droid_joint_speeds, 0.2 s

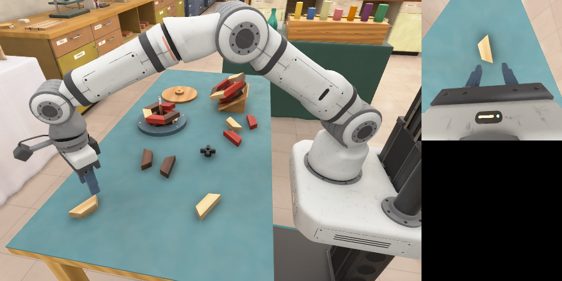R joints -23 49 64 0 67 -35, 689 263 65, 0 0 -100, 84 -54 0, 46. Torso joints 434. Base. Camera 313 629 513, 16 -79 -59, -98 -19 0

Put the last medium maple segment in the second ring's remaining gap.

[-0.14, 0.22, -0.33, -0.02, 0.14, -0.16, 0.58, 0.000, 0.000, 0.000, 0.00]
